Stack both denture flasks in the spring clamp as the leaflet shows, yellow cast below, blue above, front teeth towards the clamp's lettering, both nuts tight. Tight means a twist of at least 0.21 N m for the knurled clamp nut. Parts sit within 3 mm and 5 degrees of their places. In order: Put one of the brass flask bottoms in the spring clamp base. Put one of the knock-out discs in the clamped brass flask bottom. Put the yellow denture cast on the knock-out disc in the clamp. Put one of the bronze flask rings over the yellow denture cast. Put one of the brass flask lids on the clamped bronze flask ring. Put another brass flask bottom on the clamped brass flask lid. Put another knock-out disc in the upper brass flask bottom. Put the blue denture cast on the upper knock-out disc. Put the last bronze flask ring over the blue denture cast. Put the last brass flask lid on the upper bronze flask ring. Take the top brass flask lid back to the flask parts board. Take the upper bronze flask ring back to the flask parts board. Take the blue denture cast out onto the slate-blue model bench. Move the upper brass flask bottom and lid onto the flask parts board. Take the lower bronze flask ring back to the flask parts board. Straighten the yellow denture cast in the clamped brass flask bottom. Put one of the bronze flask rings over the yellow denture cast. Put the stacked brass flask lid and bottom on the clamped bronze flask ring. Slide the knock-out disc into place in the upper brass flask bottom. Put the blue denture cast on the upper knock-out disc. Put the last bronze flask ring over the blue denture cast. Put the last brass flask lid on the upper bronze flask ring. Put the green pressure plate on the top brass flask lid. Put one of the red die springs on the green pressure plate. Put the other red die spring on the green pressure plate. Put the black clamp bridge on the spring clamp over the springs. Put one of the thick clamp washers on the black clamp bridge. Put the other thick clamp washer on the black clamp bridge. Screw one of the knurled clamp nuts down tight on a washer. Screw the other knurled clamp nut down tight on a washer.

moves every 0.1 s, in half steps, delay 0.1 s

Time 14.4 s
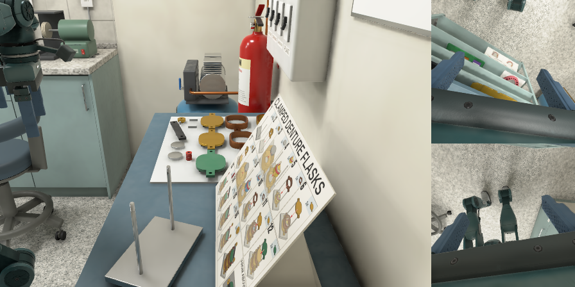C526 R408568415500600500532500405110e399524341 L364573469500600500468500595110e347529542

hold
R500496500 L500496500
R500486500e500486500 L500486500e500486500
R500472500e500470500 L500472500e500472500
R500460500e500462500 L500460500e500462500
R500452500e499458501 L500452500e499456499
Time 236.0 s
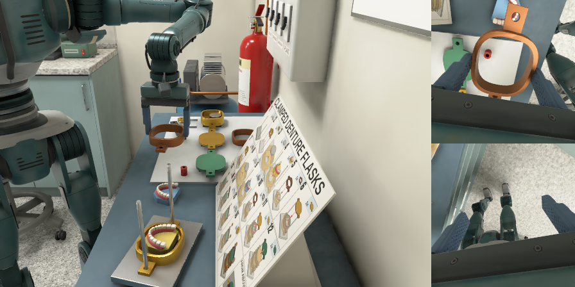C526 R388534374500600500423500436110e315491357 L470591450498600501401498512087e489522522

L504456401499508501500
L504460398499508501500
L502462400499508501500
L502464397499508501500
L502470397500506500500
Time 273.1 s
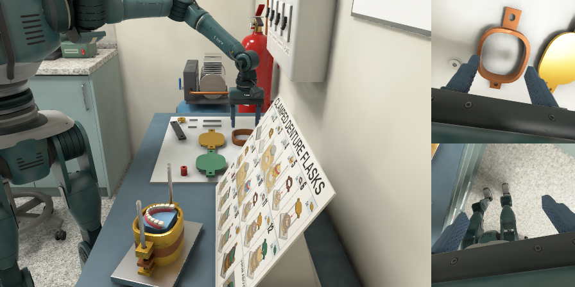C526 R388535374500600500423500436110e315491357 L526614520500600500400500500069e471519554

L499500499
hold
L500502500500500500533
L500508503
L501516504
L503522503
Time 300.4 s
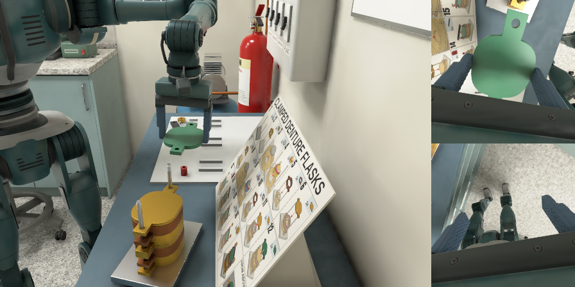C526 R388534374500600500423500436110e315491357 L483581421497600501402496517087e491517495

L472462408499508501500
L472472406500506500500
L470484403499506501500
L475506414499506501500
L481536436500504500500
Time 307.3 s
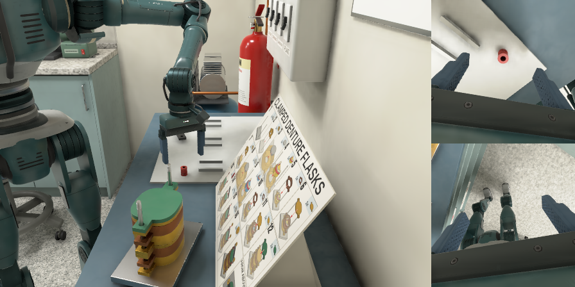C526 R388535374500600500423500436110e315491357 L479614463500600500413500451096e486526530

L500508500501500499460
L500512500501502499460
L500508500500502500460
L500502500500500500460
L500500500500500500460
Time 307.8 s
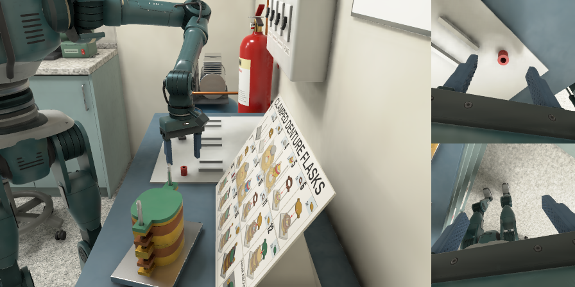C526 R388535374500600500423500436110e315491357 L479616463500600500412500452069e486526529

L500502500500500500467
L500510500
L500520500
L500530500
L500534500
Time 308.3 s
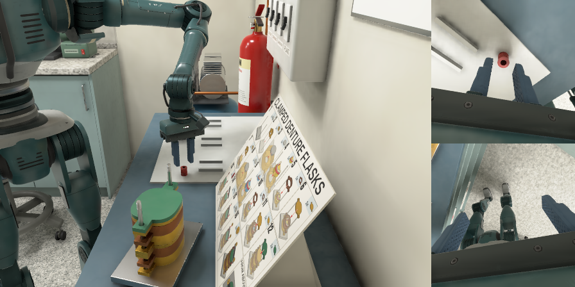C526 R388535374500600500423500436110e315491357 L479619463500600500413500451031e486527528

L500528500e505504485
L500520500
L501510499
hold
hold
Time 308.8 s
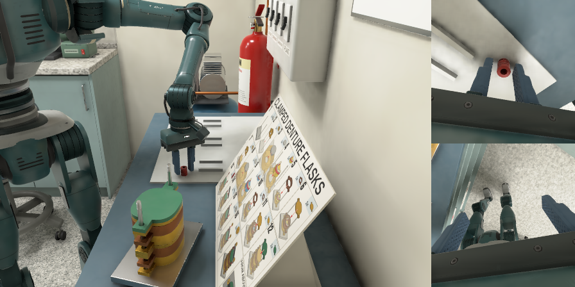C526 R388534374500600500423500436110e315491357 L479625463500600500412501452031e487529525

hold
L500500500500500500469
hold
hold
hold
hold
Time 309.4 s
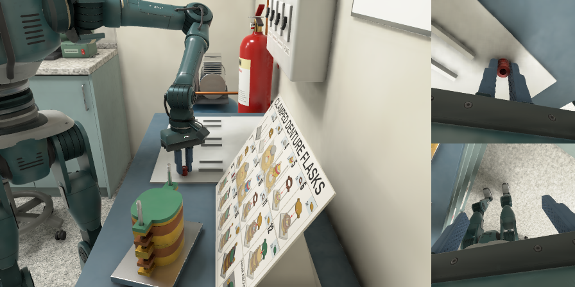C526 R388535374500600500423500436110e315491357 L479625463500600500412501452018e487529525

hold
L500494500
L500484500
L499466490500492500500
L498448474501480501500
L499438455501470501500
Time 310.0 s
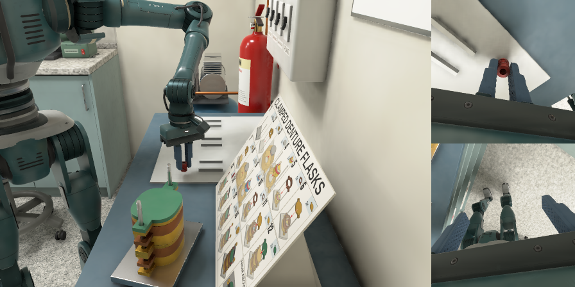C526 R388534374500600500423500436110e315491357 L479619461500600500415500447017e487528526

L497434438501460501500
L497436429503452500500
L499438425503448500500
L497440421501444501500e513486431
L496444419501442501500e510484428
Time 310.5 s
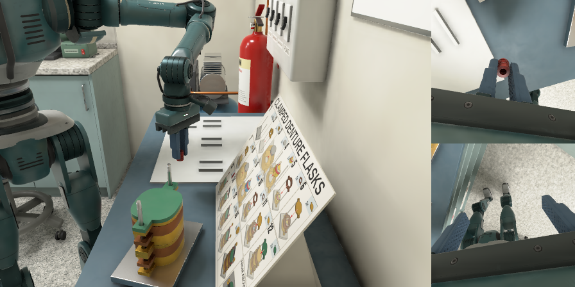C526 R388535374500600500423500436110e315491357 L478602443500600502445501416017e490526515

L497446418501442501500e506486427
L497448418501444501500
L496450416500446503500
L496452414500448503500
L498456415501454501500
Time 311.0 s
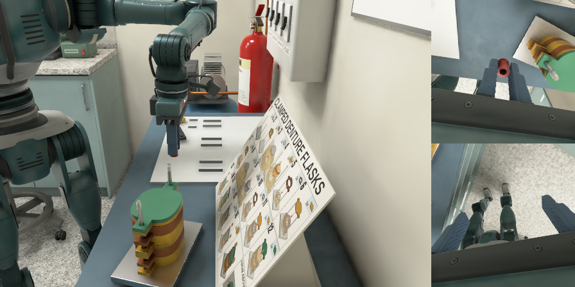C526 R388534374500600500423500436110e315491357 L478587419497600501497501400017e491522494

L499464422500462500500
L498476439500474500500
L499488460500484500500
L499494479
hold
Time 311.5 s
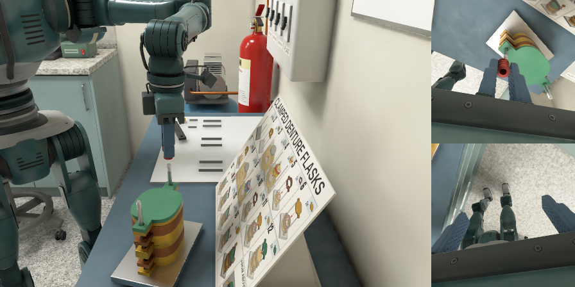C526 R388535374500600500423500436110e315491357 L477580402497600501524502403017e487519477

hold
L500500500
L500500500500498500500
hold
L500500500
hold
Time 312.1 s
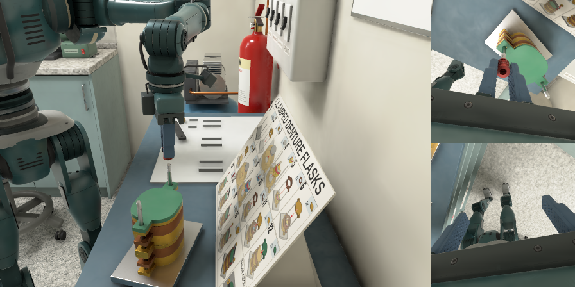C526 R388535374500600500423500436110e315491357 L477580402497600501525502403017e487519476

L500502500500500497500
L500506500
L500512500
L501516499
L501514499
L500512500
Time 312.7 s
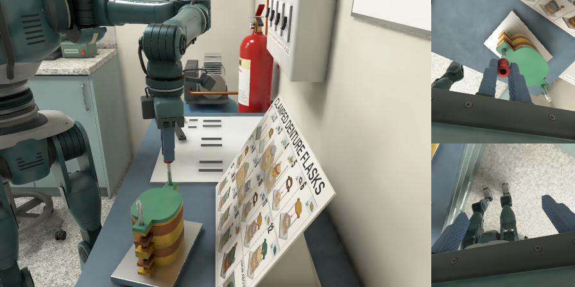C526 R388535374500600500423500436110e315491357 L477582402498600501525502403017e487520476

L500510500
L500512500
L501518501
L501520501
L501518499
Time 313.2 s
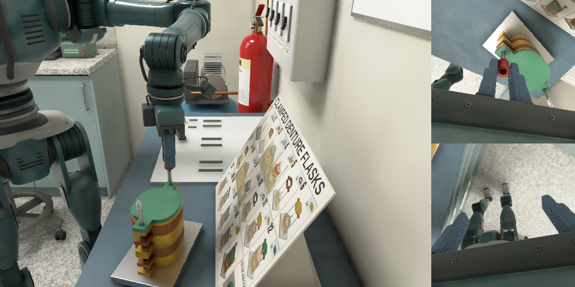C526 R388535374500600500423500436110e315491357 L477586402498600501525502403017e487522475

L501514499
hold
hold
hold
L500514500499500496500
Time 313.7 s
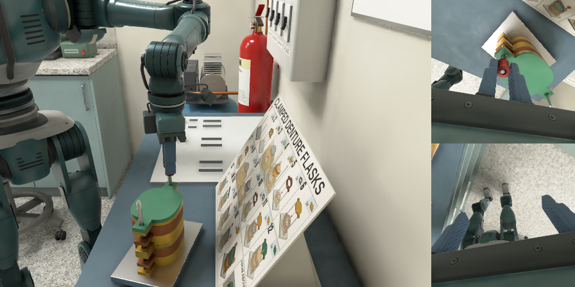C526 R388535374500600500423500436110e315491357 L477589402498600501525502403017e487523475

L499526501499500493500
L499524501500500494500
L499516499
L497512500
L499510501
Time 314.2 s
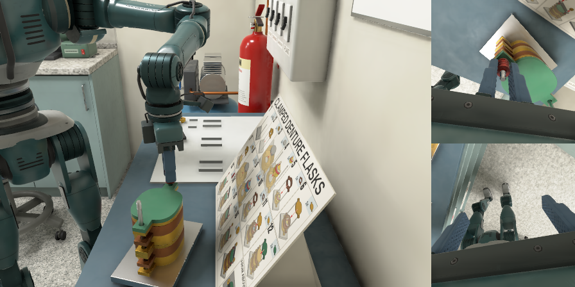C526 R388535374500600500423500436110e315491357 L477594402502600501525500403017e486525475

L500508500
L501506499
L500504500
hold
hold
L500504500500500500510
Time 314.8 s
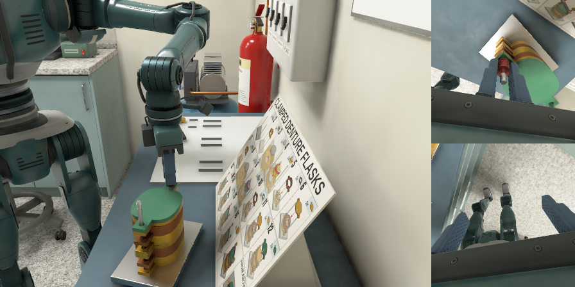C526 R388534374500600500423500436110e315491357 L477595402502600501525500403017e486526475

L500504500500500500509
hold
hold
L500492500
L500482500
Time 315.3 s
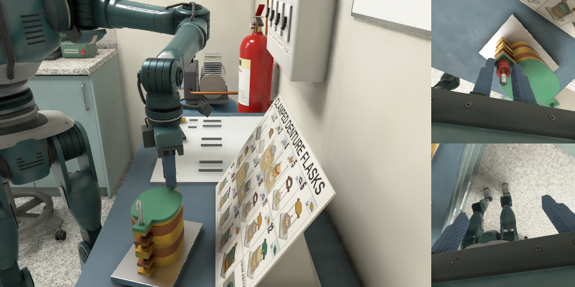C526 R388535374500600500423500436110e315491357 L477596402502600501525501403026e486526475

L503464503
L510444507
Re500500500 L520446528e513468532
L536468559
L545492581
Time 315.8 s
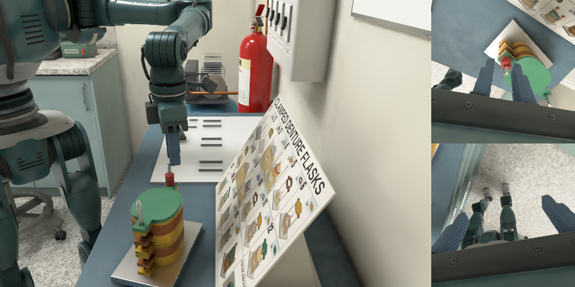C526 R388535374500600500423500436110e315491357 L481584406502600501525500403026e488520478

L548510587
L545522584
L542530584500500500500
L543534585500504500500
L545534584500514500500
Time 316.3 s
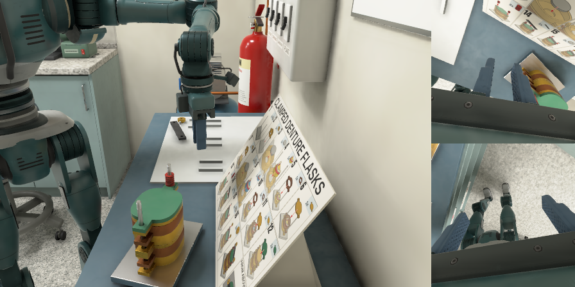C526 R388535374500600500423500436110e315491357 L493589431502600500524500403026e491521502

L544538579500528500500
L545540575500546500500
L544542574500560500500
L543542570499564499500
L544544563499566499500e489500538
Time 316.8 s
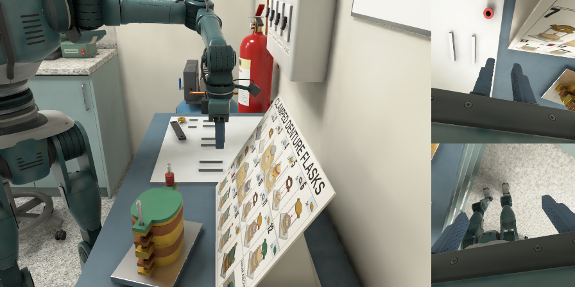C526 R388535374500600500423500436110e315491357 L505600453501600500485500401026e489523522

L547548560500566500500e492502524
L548550540500562500500e498506504
L545550510500554500500
L534538487500540500500
L516520477501524499500
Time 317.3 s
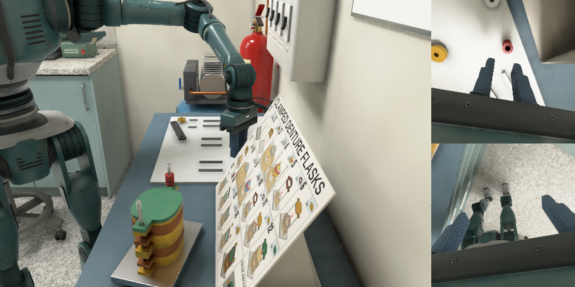C526 R388535374500600500423500436110e315491357 L517613463499600500434500425026e487525525

L505504479500510497500
L502500490499504499500
hold
hold
hold
L499510501500500500495
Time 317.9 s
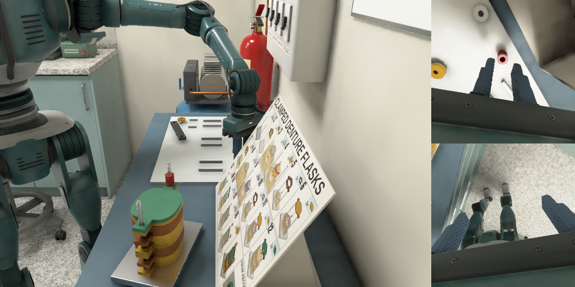C526 R388535374500600500423500436110e315491357 L519615460500600500428500430026e489527520

L500522503
L501534501
L501538499
L500532497
L500522500
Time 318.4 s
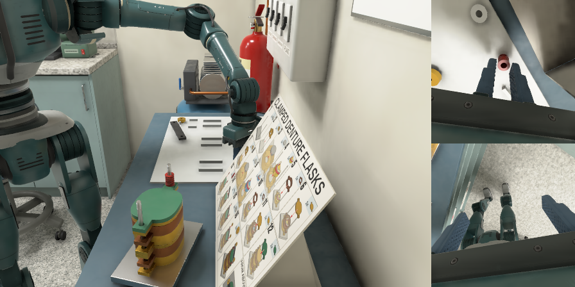C526 R388535374500600500423500436110e315491357 L519621460500600500428500431021e489529518

L500512500
hold
hold
hold
L500500500500500500479
hold
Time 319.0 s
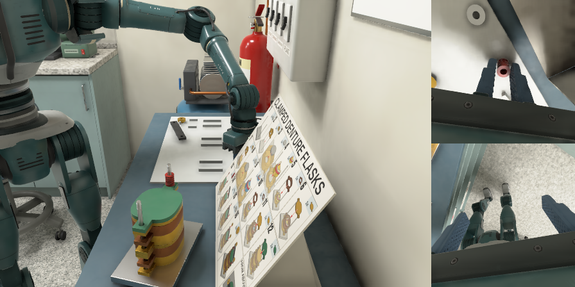C526 R388535374500600500423500436110e315491357 L519624460500600500428500431021e489531517

hold
hold
L500494503
L500482506
L495466515500494500500
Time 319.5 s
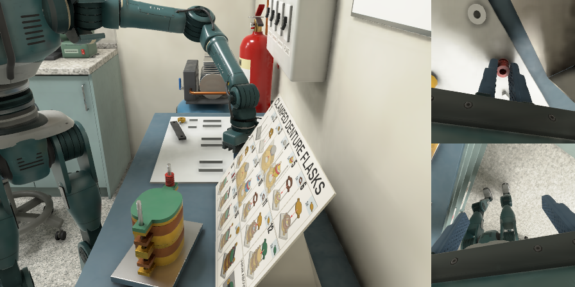C526 R388535374500600500423500436110e315491357 L519623460500600500428500431018e489530517

L489448535501488501500
L480432540501486501500
L468418527501482501500
L459414503503478500500
L453418476503474500500
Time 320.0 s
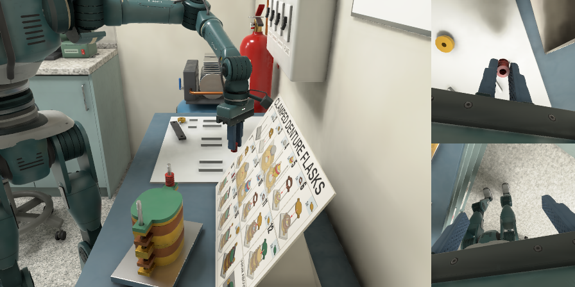C526 R388534374500600500423500436110e315491357 L513606467500600500438500421018e486524530

L448428453501472501500
L447438437503472503500
L449448430503472503500e520486448
L451454423501470501500
L454460418501470501500
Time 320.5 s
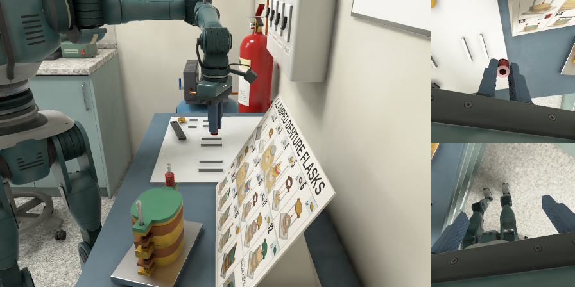C526 R388535374500600500423500436110e315491357 L499588451499600502462501408018e488520525

L454466415500470503500
L454470412500470503500
L457474409501470501500
L458478408501470501500
L458480408499472501500
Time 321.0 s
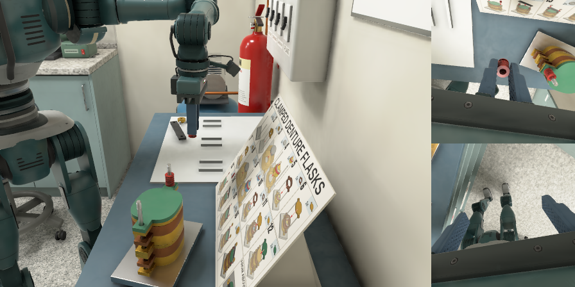C526 R388534374500600500423500436110e315491357 L487579426498600502490502401018e491518503

L460484406499472501500e488490408
L462488407500474500500e481488406
L464492405500476500500
L464496402499478501500
L466500401499482501500
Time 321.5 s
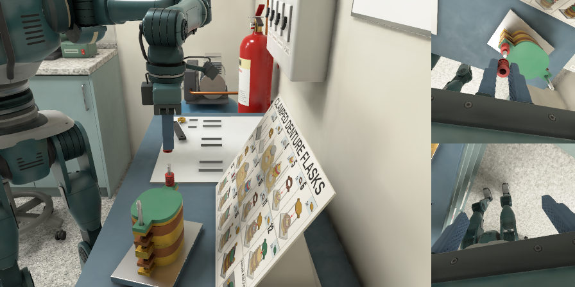C526 R388535374500600500423500436110e315491357 L477576400497600502516502401018e487516476

L467506403500486500500
L471512407500490500500
L478516414
L487518433
L495516456
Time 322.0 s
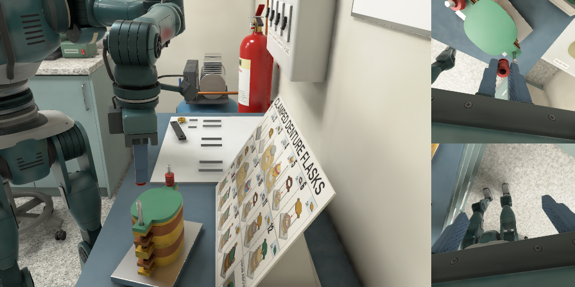C526 R388535374500600500423500436110e315491357 L469578375496600502525503403018e472518451

L498510477
L500504492
hold
hold
hold
L501500501501500499500
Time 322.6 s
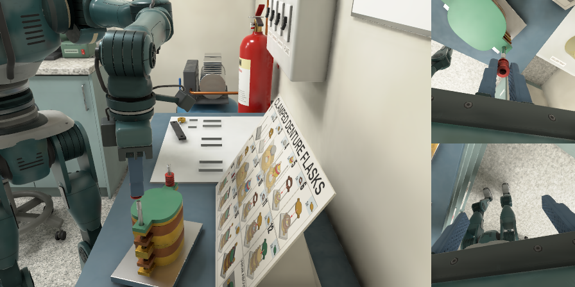C526 R388535374500600500423500436110e315491357 L468580370497600501525502403018e466520444

L503502500503500494500
L503506500
L501510501
L501512501
L500510500
